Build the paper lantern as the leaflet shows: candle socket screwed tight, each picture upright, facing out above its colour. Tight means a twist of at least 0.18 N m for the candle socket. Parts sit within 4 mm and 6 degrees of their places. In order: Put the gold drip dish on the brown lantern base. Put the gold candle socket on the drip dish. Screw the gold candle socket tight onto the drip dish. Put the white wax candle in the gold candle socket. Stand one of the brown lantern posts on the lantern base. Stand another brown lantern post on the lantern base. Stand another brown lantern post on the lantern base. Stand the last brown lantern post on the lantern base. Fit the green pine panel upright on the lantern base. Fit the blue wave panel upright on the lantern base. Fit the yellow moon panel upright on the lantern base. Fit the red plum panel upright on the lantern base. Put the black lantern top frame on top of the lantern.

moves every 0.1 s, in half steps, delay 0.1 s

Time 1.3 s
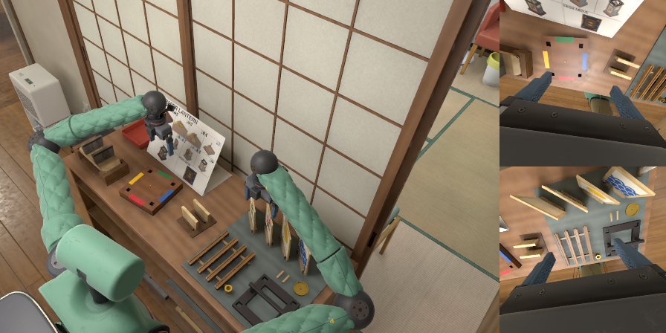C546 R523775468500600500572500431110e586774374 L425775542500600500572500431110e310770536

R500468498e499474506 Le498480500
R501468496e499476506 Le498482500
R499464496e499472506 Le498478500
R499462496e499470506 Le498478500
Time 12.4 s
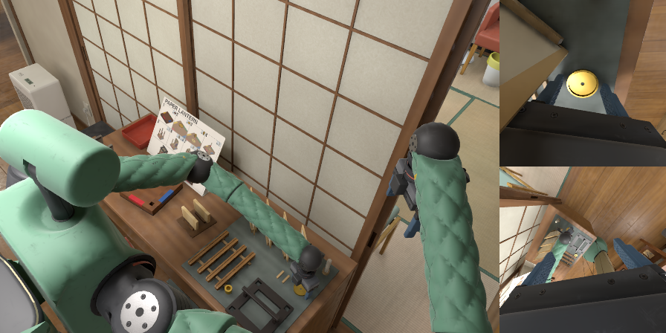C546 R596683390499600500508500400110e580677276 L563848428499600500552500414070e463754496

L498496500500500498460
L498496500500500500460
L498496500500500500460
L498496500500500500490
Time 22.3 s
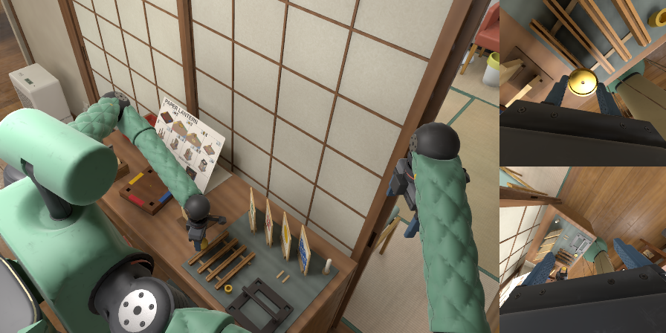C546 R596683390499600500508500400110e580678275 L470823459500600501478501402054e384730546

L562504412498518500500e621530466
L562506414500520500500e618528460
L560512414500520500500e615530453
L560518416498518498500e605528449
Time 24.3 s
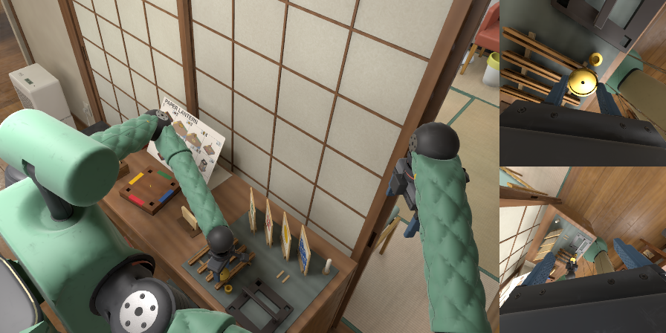C546 R596683390500600500508500400110e580677276 L487828435501600500452500412054e422739534

L437466581
L437468581e407448540
L436470583
L436472583
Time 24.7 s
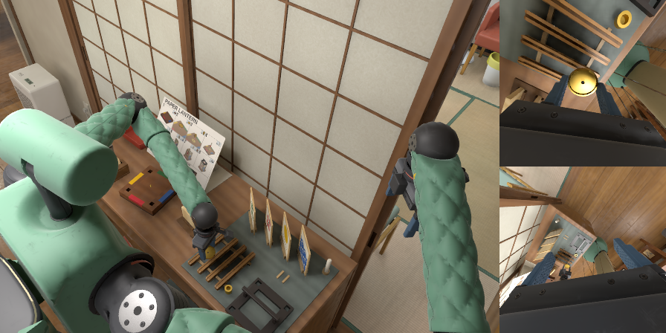C546 R596683390500600500508500400110e580678275 L474821453501600500452500412054e400729544

L435474583
L434476585e390452517
L435480583e398454508
L434480587e388458503
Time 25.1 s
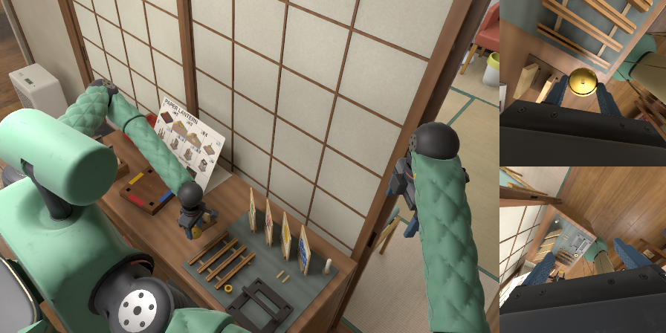C546 R596683390500600500508500400110e580678275 L460816471501600500452500412054e374719550

L432482587e387466495
L432486587e392466489
L432488587e395468484
L434492589502500500500e398474480
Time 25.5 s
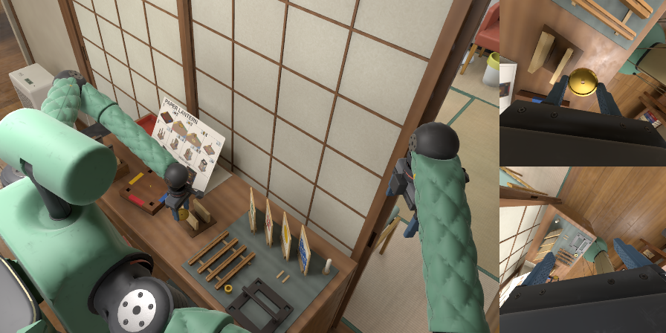C546 R596683390500600500508500400110e580678275 L446813490500600500452500412054e348710549

L434500587e409482476
L434506585e415482475
L434510585
L435520583
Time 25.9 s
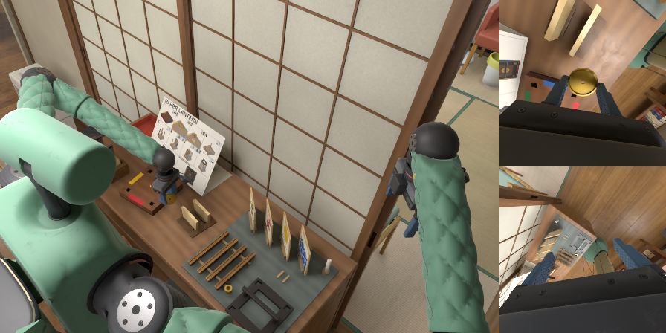C546 R596683390500600500508500400110e580678275 L432813509500600500452500412054e324705543

L435528583
L437534581
L439538580e464498482
L439542580e472498486
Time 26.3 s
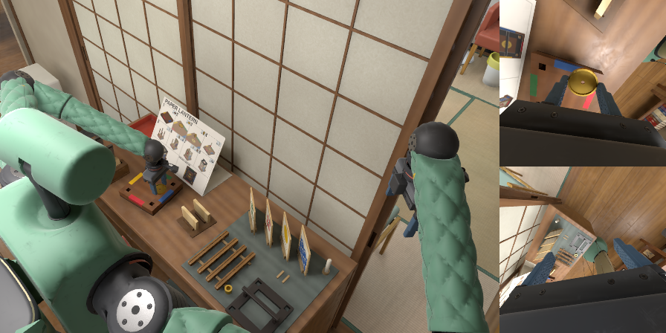C546 R596683390500600500508500400110e580678275 L418820528500600500452500412054e309704536

L441542578e479502489
L447540569e487506492
L457532554e494502497
L470526534
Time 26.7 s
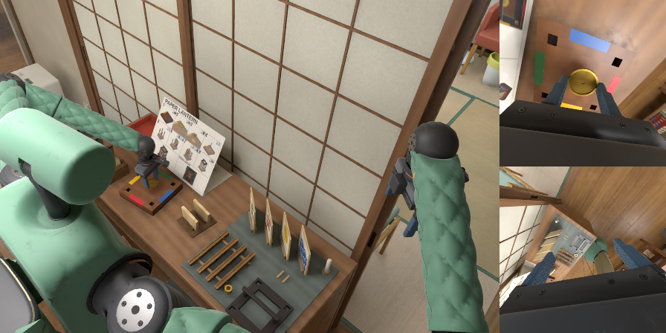C546 R596683391500600500508500400110e580678275 L406830544500600500452500412054e302704533

L488522514
L498512502
L500502500
hold
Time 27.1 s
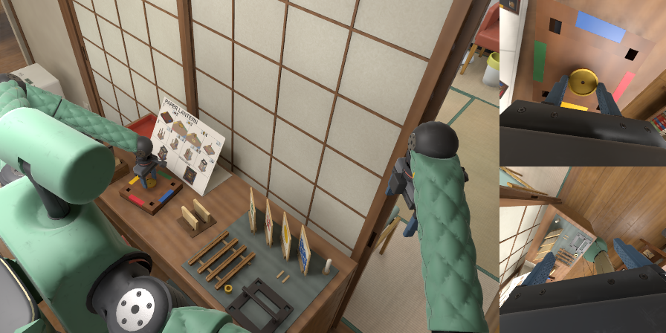C546 R596683391500600500508500400110e580677275 L404834547500600500452500412054e302705533

hold
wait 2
L499502496500500498500
L501506496501500496500
L501510496
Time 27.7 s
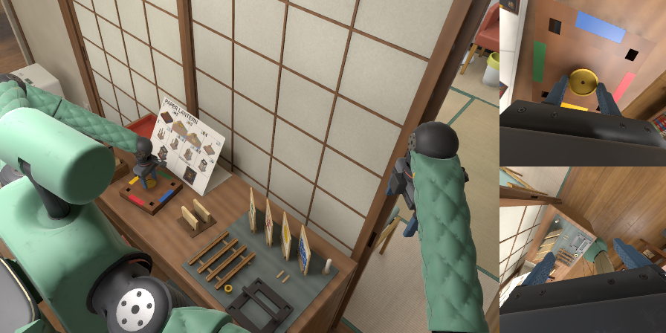C546 R596683390500600500508500400110e580677275 L404835547501600501452501412054e302705532

L500512498
L498514498
L498512498
L498508500
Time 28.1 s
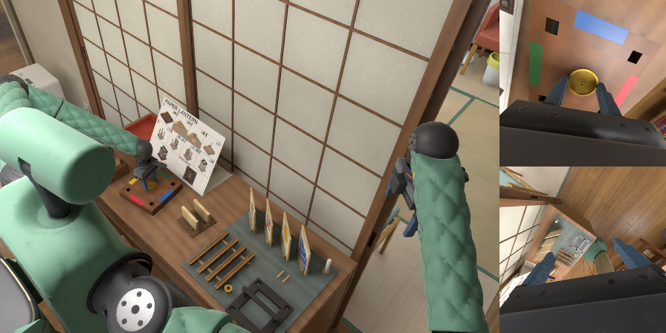C546 R596683391500600500508500400110e580677275 L404838547502600501452501412054e303706533

hold
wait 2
L498498498500500500514
L498498498500500500512
hold
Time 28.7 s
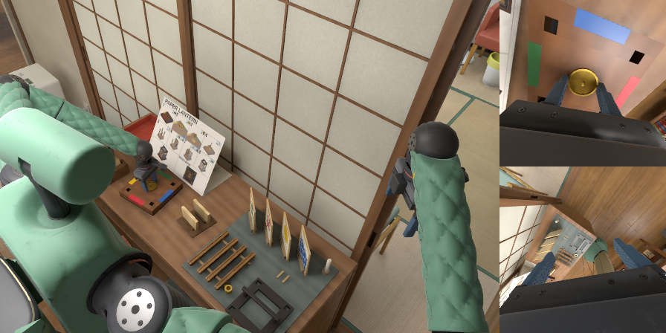C546 R596683390500600500508500400110e580677275 L404839547502600501452501412054e304706533

hold
hold
hold
L500488498
L500474498
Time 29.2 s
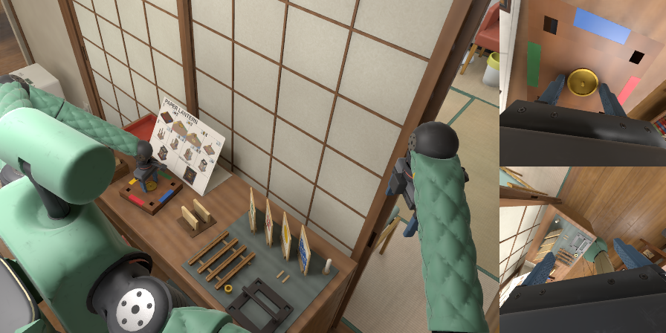C546 R596683390500600500508500400110e580677275 L404839547502600501452501412066e303707533

L508464487
L521456469
L537452447
L549450431e529492519
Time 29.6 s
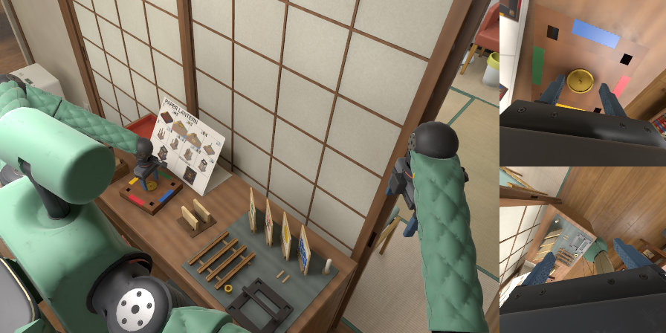C546 R596683390500600500508500400110e580677275 L406833544502600501452502412066e302705532

L556450424
L561448418
L560454416500500502477
L557460418e566502532
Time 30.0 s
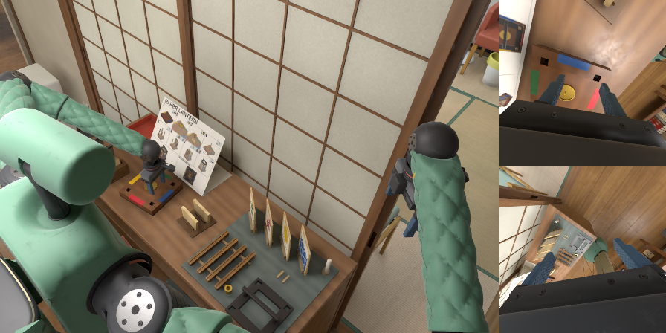C546 R596683390500600500508500400110e580678275 L418822528502600501452502412066e308704536

L560468416e577500536
L560474414
L564480411
L562488412
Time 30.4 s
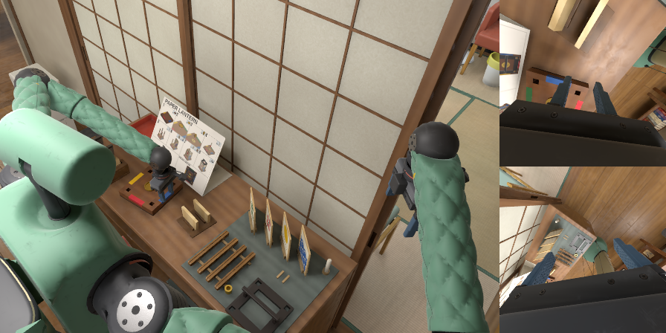C546 R596683390500600500508500400110e580678275 L432815509501600501452502412043e322705542

L564494411e613524530
L562502411e624524525
L564506411e628528520
L562510412e628534512
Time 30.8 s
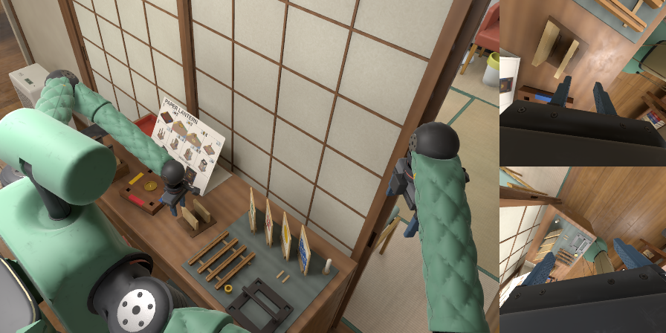C546 R596683390500600500508500400110e580678275 L446814490501600501452501412043e345710548

L562512411
L560514414
L560516412498502500500
L560518412e626542483
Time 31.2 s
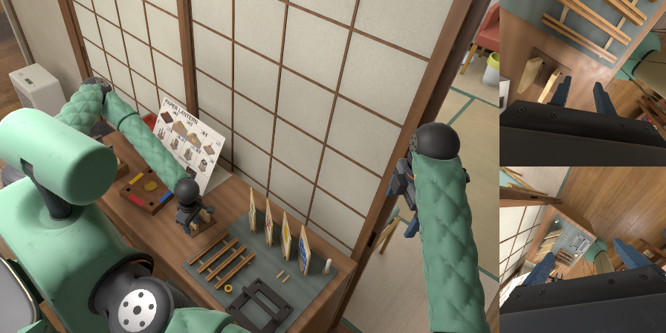C546 R596683390499600500508500400110e580678275 L460817471501600501452501412043e372718550

L562520414e623542477
L562522416e618546468
L560526414e615548461
L558528416e608548456
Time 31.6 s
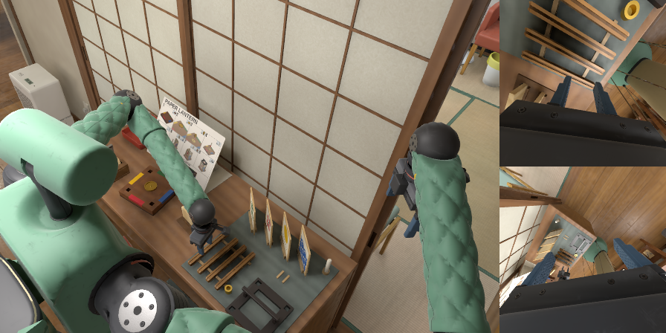C546 R596683390499600500508500400110e580678275 L475822452500600500451500413043e399728545

L557528418e601548451
L557528420500500500500e597548446
L552526427e585542448
L544522438e568534456
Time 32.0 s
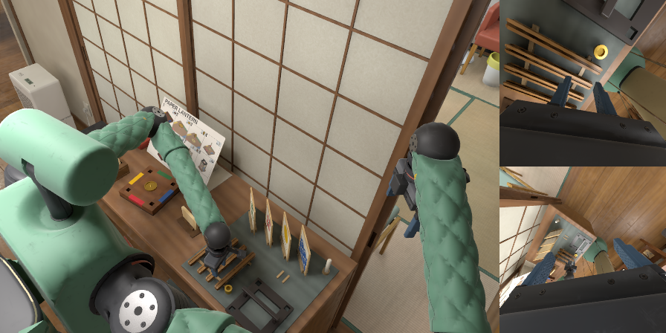C546 R596683390499600500508500400110e580677275 L488829434500600500451500413043e421739534

L529518456e546524467
L512516478
L503510492
L498502498
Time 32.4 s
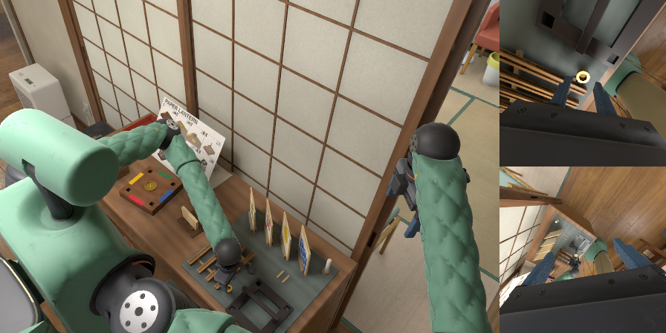C546 R596683390499600500508500400110e580677276 L495833424500600501452500413043e431744527

hold
hold
hold
hold
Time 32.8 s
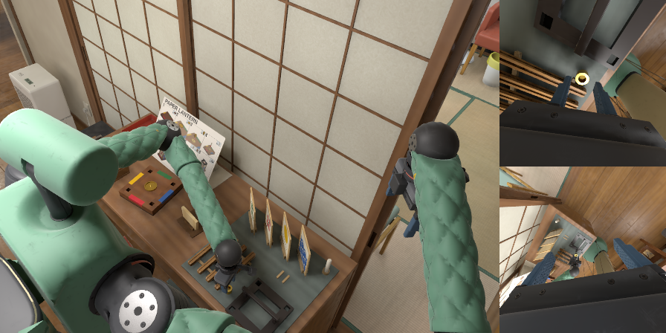C546 R596683390500600500508500400110e580677275 L496834424500600500451500413043e432745526

hold
L496498501
hold
L496498501
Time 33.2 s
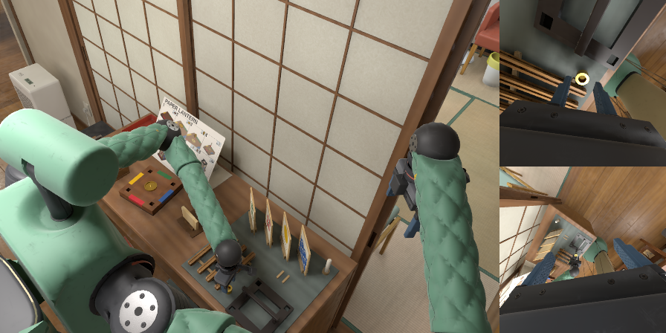C546 R596683390499600500508500400110e580677275 L496834424500600500451500413043e432745526

hold
hold
L496508499
L496518499
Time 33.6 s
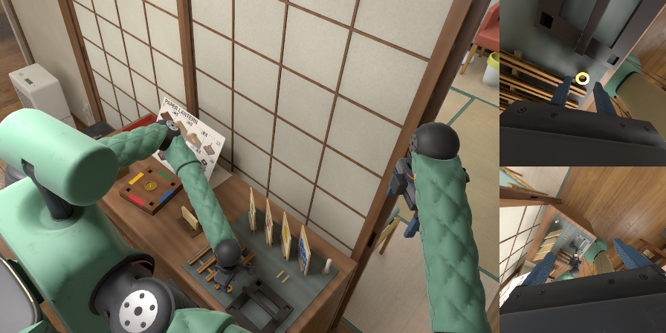C546 R596683390500600500508500400110e580677275 L495834424500600500451500413043e431745527

L498530500
L498536500500498500500
L498530500
L498516500
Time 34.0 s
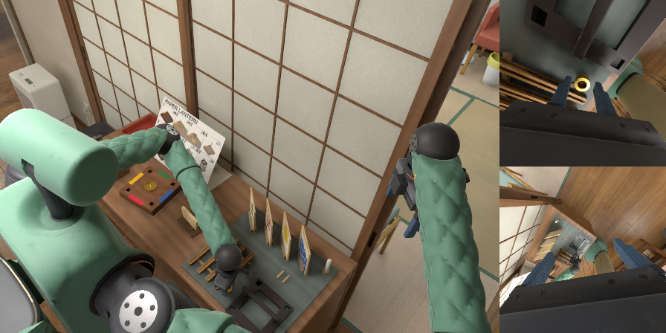C546 R596683390499600500508500400110e580677275 L495842424500600500452500412043e431749525

L498506500
hold
hold
L498498502498500500460
L498498502498500500460
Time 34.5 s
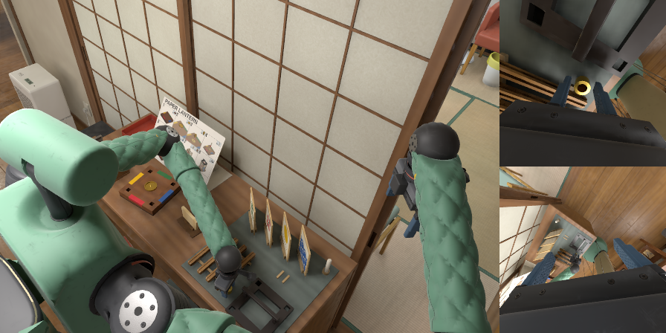C546 R596683390499600500508500400110e580677275 L495843424500600500452500412043e430750524

L496498499500500500460
hold
L498498500500500498473
hold
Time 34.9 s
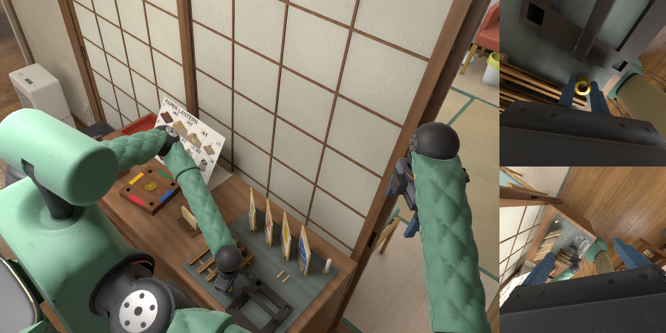C546 R596683390499600500508500400110e580677275 L495843424500600500452500412027e430750525

L498488502500500500500
L496474501
L493454507500492500500e500476512
L483434518500480500500e486470522
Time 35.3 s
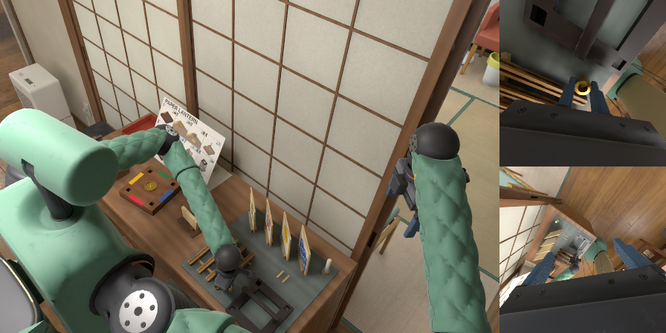C546 R596683390499600500508500400110e580677275 L495841424500600500452500412027e430749525

L473420530500470500500e467468531
L465418541500464500500e452468535
L460428548500462500500
L457448556500462500500
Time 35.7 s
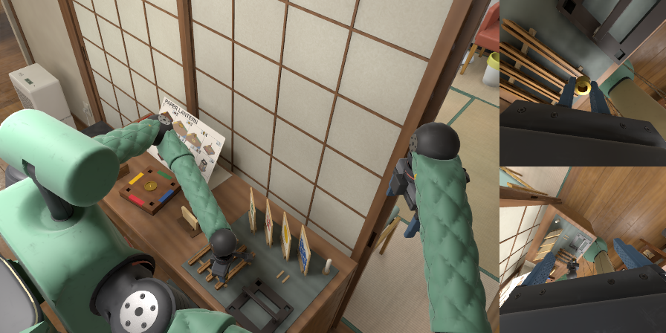C546 R596683390499600500508500400110e580677276 L491825430500600500471500404027e422742532

L450462563500462500500
L447472569500462500500
L442482574500462502500e404478532
L442488576500462502500
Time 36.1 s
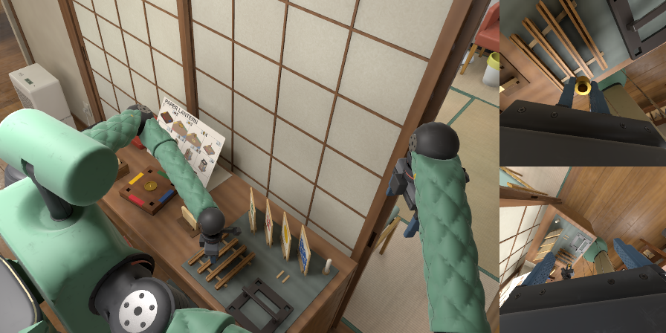C546 R596683390500600500508500400110e580677275 L480817444501600500500500400027e402738541

L439492580500462500500
L437496581502462500500
L435496581502462500500e391478511
L435496581500462500500e390472507
